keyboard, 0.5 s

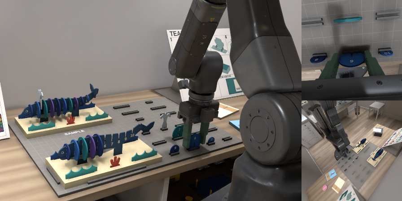R 165 453 913, 0 100 0, 82 0 57, 50. Base. Camera 487, 3 35 94, 100 -9 0

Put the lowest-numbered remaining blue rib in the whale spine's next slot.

> r83 q16 x6
